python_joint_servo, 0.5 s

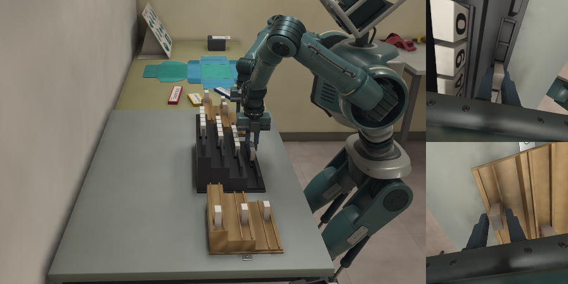R joints 109 64 -124 127 -93 72 -27, 351 -262 46, 0 0 -100, 100 -4 0, 30. L joints 126 -2 -135 111 121 -41 173, 352 3 51, 0 -1 -100, -100 -1 0, 15. Torso joints 334. Base. Camera 559 1371 758, -5 -89 -45, -100 5 2
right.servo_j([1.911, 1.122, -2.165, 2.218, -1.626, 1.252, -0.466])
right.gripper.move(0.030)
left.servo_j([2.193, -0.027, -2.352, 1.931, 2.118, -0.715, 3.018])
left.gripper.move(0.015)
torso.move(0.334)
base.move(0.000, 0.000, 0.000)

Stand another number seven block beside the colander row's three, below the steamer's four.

right.servo_j([1.909, 1.121, -2.166, 2.217, -1.629, 1.250, -0.465])
right.gripper.move(0.000)
left.servo_j([2.191, -0.035, -2.359, 1.927, 2.120, -0.709, 3.018])
left.gripper.move(0.030)
